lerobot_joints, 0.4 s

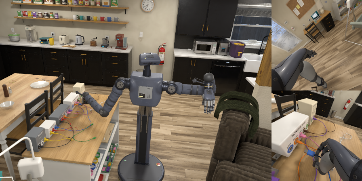R joints 11 24 122 92 -40 -70 64, -172 -702 63, 3 -39 -92, -100 6 -6, 0, tips 18 36 107, 19 53 108, 7 44 67, -10 41 60, -21 40 54. L joints 8 88 34 111 90 -95 20, 407 452 474, 0 0 -100, -100 0 0, 96, tips 15 12 123, 21 -106 124, 4 -106 125, -13 -107 122, -28 -104 102. Torso joints 803. Base. Camera 1781 85 1198, -90 -9 -42, -12 99 4
{"right_j1.pos": 10.6, "right_j2.pos": 24.5, "right_j3.pos": 122.5, "right_j4.pos": 92.2, "right_j5.pos": -40.4, "right_j6.pos": -70.2, "right_j7.pos": 64.0, "right_grip.pos": 0, "right_thumb_x.pos": 17.6, "right_thumb_y.pos": 36.3, "right_thumb_z.pos": 106.6, "right_index_x.pos": 19.0, "right_index_y.pos": 53.1, "right_index_z.pos": 108.3, "right_middle_x.pos": 6.8, "right_middle_y.pos": 44.2, "right_middle_z.pos": 66.9, "right_ring_x.pos": -10.0, "right_ring_y.pos": 41.4, "right_ring_z.pos": 59.5, "right_little_x.pos": -21.2, "right_little_y.pos": 40.1, "right_little_z.pos": 54.1, "left_j1.pos": 8.0, "left_j2.pos": 88.0, "left_j3.pos": 34.1, "left_j4.pos": 111.3, "left_j5.pos": 90.2, "left_j6.pos": -95.4, "left_j7.pos": 20.3, "left_grip.pos": 100, "left_thumb_x.pos": 15.0, "left_thumb_y.pos": 12.0, "left_thumb_z.pos": 123.1, "left_index_x.pos": 21.1, "left_index_y.pos": -105.7, "left_index_z.pos": 124.2, "left_middle_x.pos": 4.0, "left_middle_y.pos": -106.2, "left_middle_z.pos": 125.3, "left_ring_x.pos": -12.6, "left_ring_y.pos": -106.9, "left_ring_z.pos": 121.5, "left_little_x.pos": -28.2, "left_little_y.pos": -104.4, "left_little_z.pos": 102.2, "t1.pos": 803.2, "forward.pos": 0.0, "left.pos": 0.0, "turn_left.pos": 0.0}

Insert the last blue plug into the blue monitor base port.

{"right_j1.pos": 10.7, "right_j2.pos": 24.4, "right_j3.pos": 122.3, "right_j4.pos": 92.3, "right_j5.pos": -40.6, "right_j6.pos": -70.2, "right_j7.pos": 64.1, "right_grip.pos": 0, "right_thumb_x.pos": 18.3, "right_thumb_y.pos": 39.7, "right_thumb_z.pos": 105.2, "right_index_x.pos": 20.0, "right_index_y.pos": 49.4, "right_index_z.pos": 106.5, "right_middle_x.pos": 6.8, "right_middle_y.pos": 44.2, "right_middle_z.pos": 67.1, "right_ring_x.pos": -9.8, "right_ring_y.pos": 41.9, "right_ring_z.pos": 58.6, "right_little_x.pos": -21.2, "right_little_y.pos": 40.5, "right_little_z.pos": 53.8, "left_j1.pos": 7.8, "left_j2.pos": 88.3, "left_j3.pos": 33.8, "left_j4.pos": 111.1, "left_j5.pos": 90.4, "left_j6.pos": -94.9, "left_j7.pos": 20.3, "left_grip.pos": 100, "left_thumb_x.pos": 15.0, "left_thumb_y.pos": 12.0, "left_thumb_z.pos": 123.1, "left_index_x.pos": 21.1, "left_index_y.pos": -105.6, "left_index_z.pos": 124.2, "left_middle_x.pos": 4.0, "left_middle_y.pos": -106.2, "left_middle_z.pos": 125.3, "left_ring_x.pos": -12.6, "left_ring_y.pos": -106.9, "left_ring_z.pos": 121.5, "left_little_x.pos": -28.2, "left_little_y.pos": -104.4, "left_little_z.pos": 102.2, "t1.pos": 803.2, "forward.pos": -19.4, "left.pos": 0.0, "turn_left.pos": 0.0}
